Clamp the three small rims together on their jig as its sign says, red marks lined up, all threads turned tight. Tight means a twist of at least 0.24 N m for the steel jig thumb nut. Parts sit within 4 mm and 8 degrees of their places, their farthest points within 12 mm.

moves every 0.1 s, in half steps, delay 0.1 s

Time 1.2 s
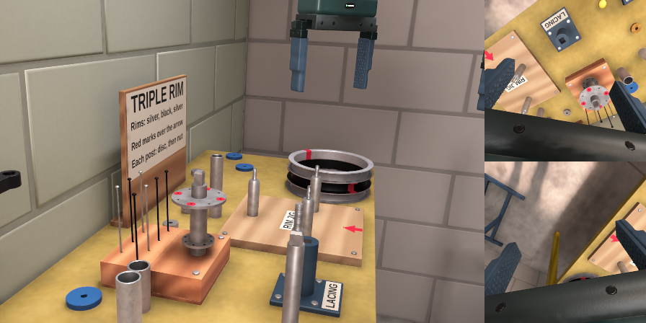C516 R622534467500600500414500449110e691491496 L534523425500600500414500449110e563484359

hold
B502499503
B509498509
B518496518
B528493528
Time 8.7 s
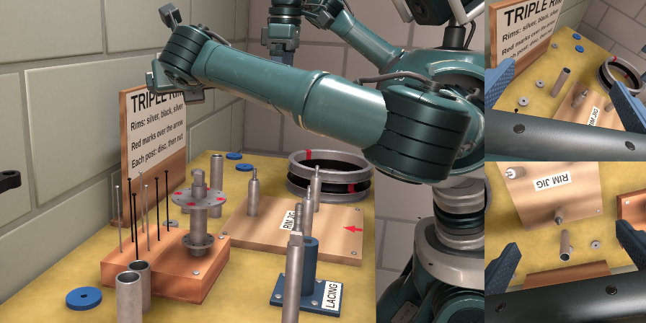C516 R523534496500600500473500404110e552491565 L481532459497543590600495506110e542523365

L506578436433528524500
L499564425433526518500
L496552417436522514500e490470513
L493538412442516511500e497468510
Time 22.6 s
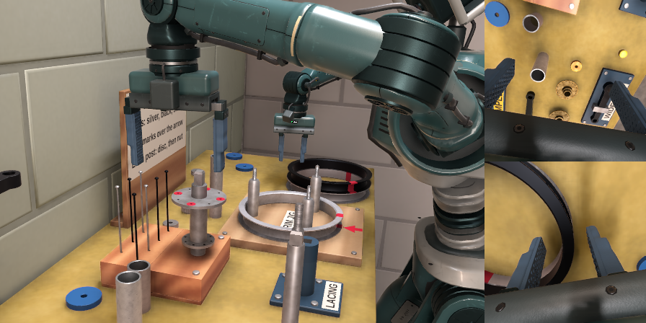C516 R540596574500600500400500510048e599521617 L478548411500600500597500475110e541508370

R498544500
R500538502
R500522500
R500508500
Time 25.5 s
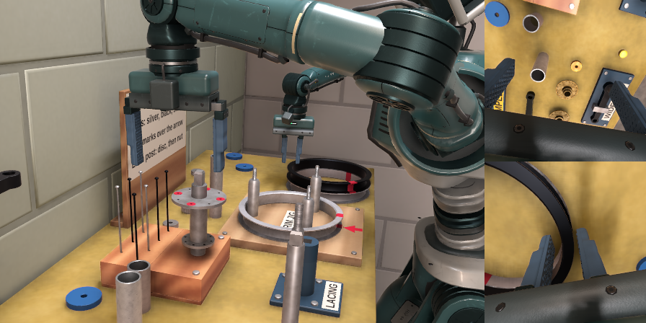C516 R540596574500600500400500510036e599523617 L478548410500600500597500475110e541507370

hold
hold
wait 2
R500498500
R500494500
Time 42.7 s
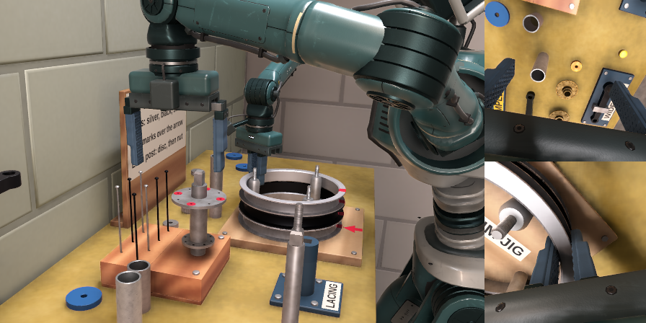C516 R514594521500600500431500572016e550511581 L478548411500600500597500475110e540508371

R500502500498500498540 L436552516496496501500e451510534
R500496500498500498540 L427558519e446510542
R500470500500502500540 L425564521496496501500
R500442504e516466504 L425564521496496501500
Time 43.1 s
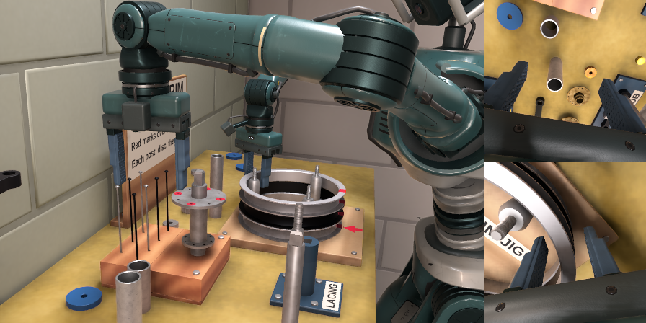C516 R514594521501600499431501572052e550510581 L464559414500600498597499477079e529510380

R499432526500502500500e530464522 L427568519496496503500
R497438554500504500500e540474537 L431572518496496503500
R496466582e546492552 L440580515496496501500
R496494598500504500500e547506556 L448586514496496501500
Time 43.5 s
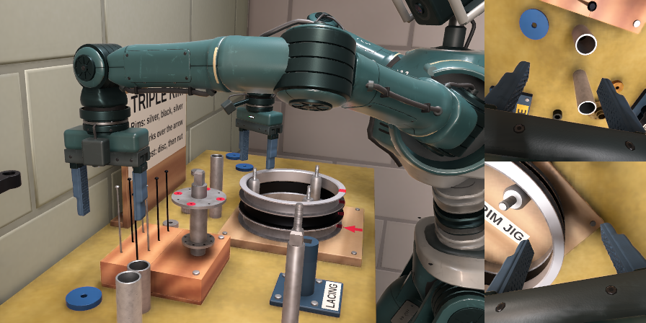C516 R513582526500600499432500573079e556505586 L451572418500600495598499480079e520512389

R495516604500506498500 L460592511496496503500
R493524602 L471592506496496503500
R493530602500504500500 L482584502
R496532600502504500500 L490570501498498502500
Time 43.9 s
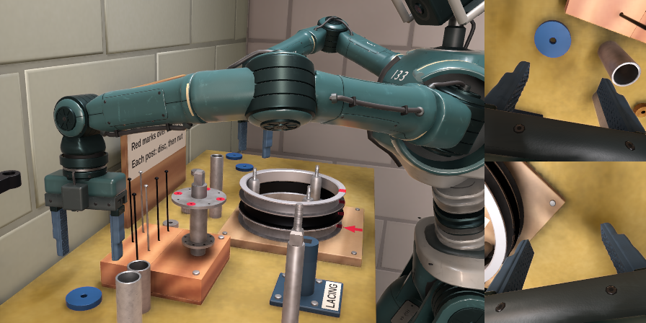C516 R512583547501600499435501576079e565508597 L442591421499600493598499482079e512522399

R496530600502506500500 L498540502
R496530600e535518529
R493532602500504500500
R494532600500504500500
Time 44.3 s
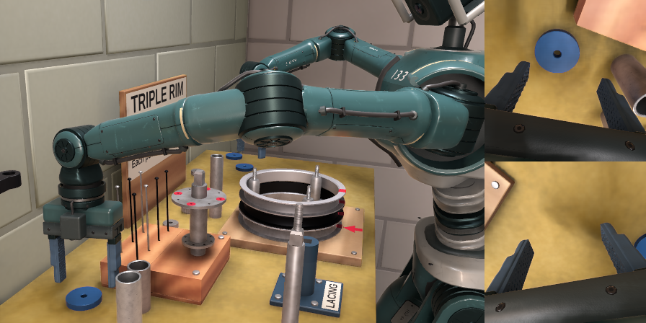C516 R511590569501600499437501578079e574513605 L441601421499600492599500483079e510527401

R494532600502506500500
R496532600
R496530600500504502500
R494530598500504500500
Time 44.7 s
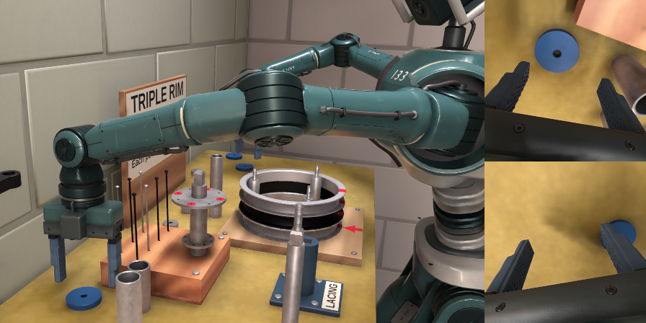C516 R510597593500600500440500580079e580520610 L441601421499600492599500483079e511526401

R495528586500504500500
R495522570502504500500
R497512540e500504500
R498504514e496496498
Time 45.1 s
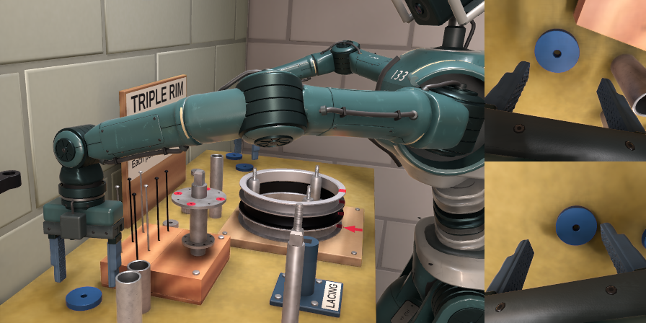C516 R508602610500600500442500582079e580524611 L441601421499600492599500483079e511526401

hold
hold
R500522500 L489518511
R498542502 L479538520
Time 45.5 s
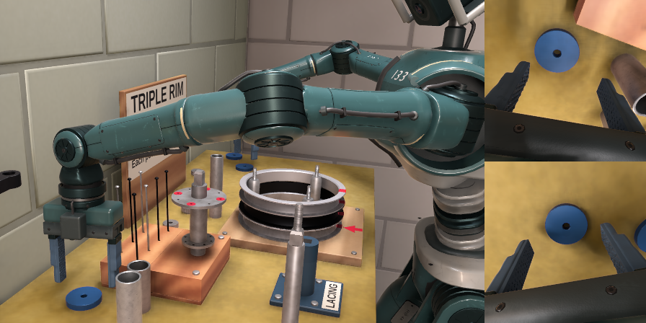C516 R508603611500600500442500582079e580524611 L441601421498600492599500483079e510528402

R498552502 L482550518
R498544502 L491546507
R500526500 L500528500
hold
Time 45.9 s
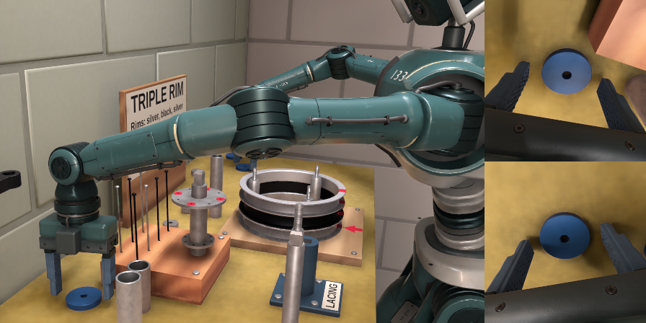C516 R508613611500600500442500582079e577528610 L438611424499600492599500483079e508534408

L500500500
hold
R500500500500500500460 L500500498498500500460
R500500500500500500460 L500500500498500500460
R500500500500500500460 L500500500500500500460
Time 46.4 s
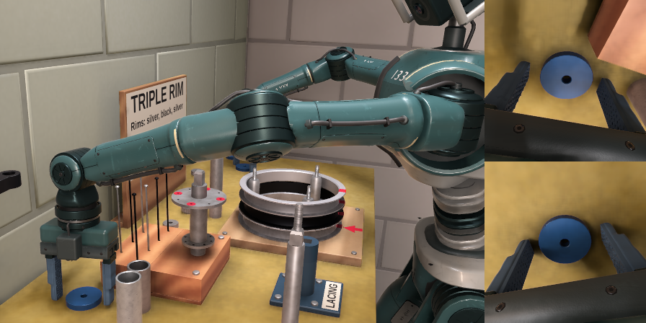C516 R508613611500600500442500582073e577528610 L438611424499600491599500483070e508534408

R500500500500500500460 L500500500500500500460
R500500500500500500460 L500500500500500500460
R500500500500500500490 L500500500500500500490
R500494500500500500490 L500496500500500500490
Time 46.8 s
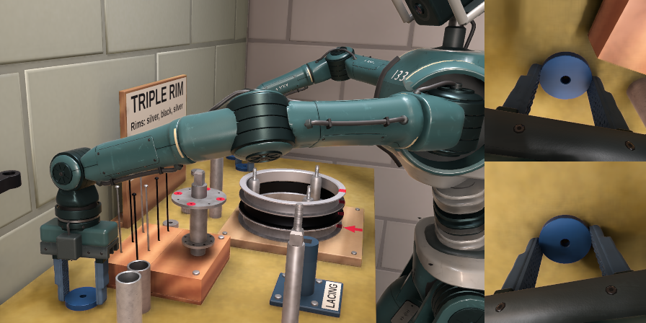C516 R508613611500600500442500582055e577528610 L438611424499600491599500483054e508534408

R501470494500500500490 L500470500500500500490
R500446484 L500438500
R501434456 L500410502
R503438430 L500398502
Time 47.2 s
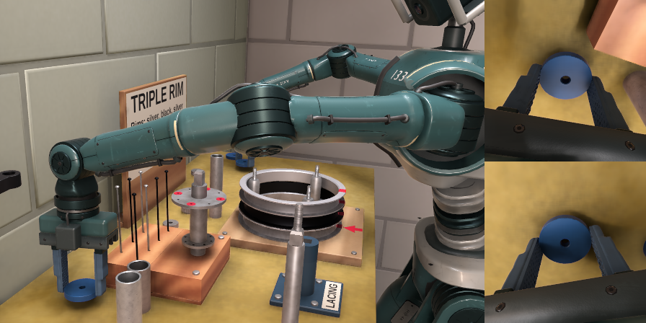C516 R508607609500600500442500582055e579526611 L438605424499600491599500483054e508530407

R503448412e499466494 L498394500502500500500
R504458404e491466489 L500394500
R504464400e484470486 L503394504e510448503
R504468400e478474483 L509394507e509448505
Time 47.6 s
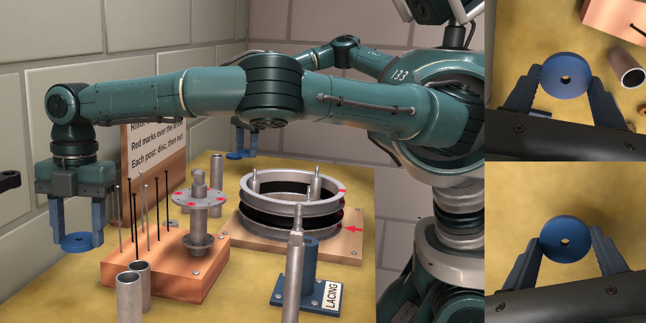C516 R509595589500600501442499582055e578517609 L438580424498600492599501484054e511517405

R502472400e474476479 L520398515500496498500e514448498
R503472398e471476476 L537406523500494498500
R505472398e467476472 L557422531500492500500
R505472398e464476467 L572438539498490500500
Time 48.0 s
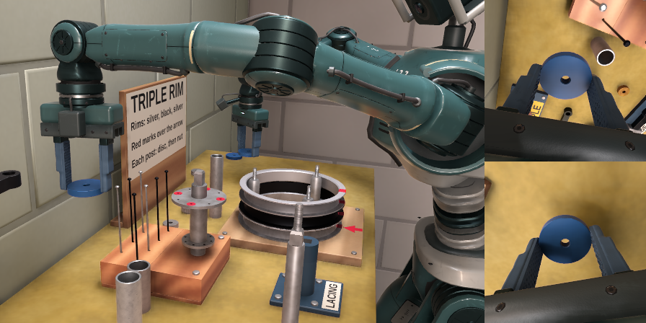C516 R510589568500600500442500582055e571512603 L444559428499600491599500487054e515506401

R505472398498502500500e462476463 L583458545498490498500
R503474398e459476457 L591474550500488498500
R503472398 L594488552500488498500
R505472398 L594496552500488498500
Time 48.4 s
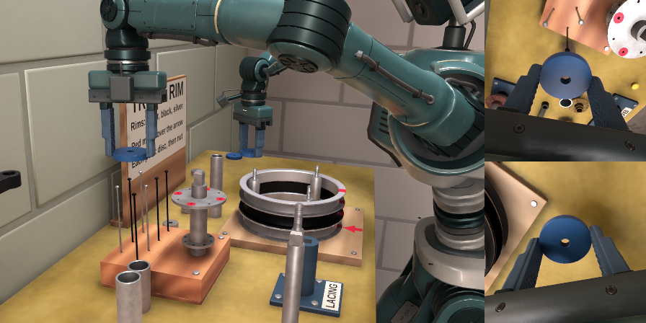C516 R511583546500600500443500582055e563507594 L462551437499600491600501495054e522500394

R504472400 L594500552500488498500
R502474402 L592500552500486500500
R503476412 L583498547500488500500e515482496
R503480428 L568498539500490498500e510482501
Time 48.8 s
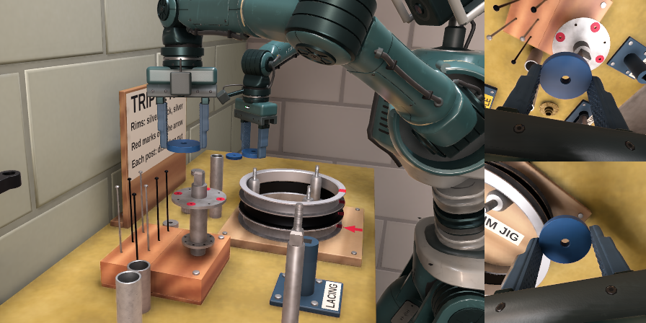C516 R512577525500600500443500582055e554503582 L482550448499600491600501504054e526497391

R501488460 L539500523
R500496486
hold
hold
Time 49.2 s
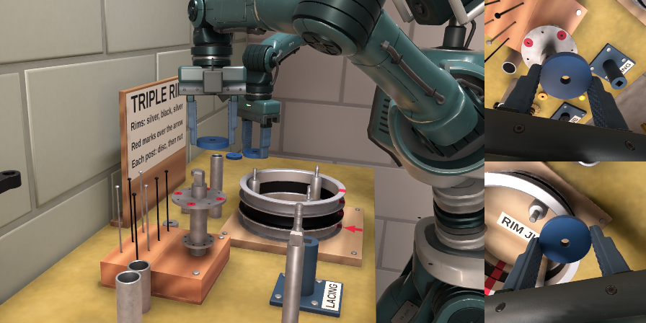C516 R512575518500600500443500582055e552501579 L489550452501600491600500507054e527496391

R500504472
R499508445
R499514445
R499518464
